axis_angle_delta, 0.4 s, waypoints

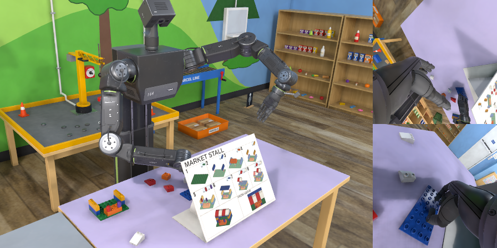R 422 -43 25, 0 0 -100, 2 100 0, 11, tips 15 23 91, 15 56 91, 5 36 63, -8 34 56, -18 33 50. L 496 311 301, 2 -80 -60, 53 -50 69, 81, tips 13 10 103, 18 -89 104, 3 -90 105, -11 -90 102, -24 -88 86. Base. Camera 1355 -1003 865, -67 64 -37, 68 73 3

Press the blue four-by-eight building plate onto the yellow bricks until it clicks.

right position: 0.0 -0.1 -1.0; rotation: -0.18 -0.98 -0.10 0.1; gripper: 1.1; thumb: 0.0 0.0 0.0; index: 0.0 0.0 0.0; middle: 0.0 0.0 0.0; ring: 0.0 0.0 0.0; little: 0.0 0.0 -0.1
left position: 0.0 0.0 0.0; index: 0.0 0.0 0.0; middle: 0.0 0.0 0.0
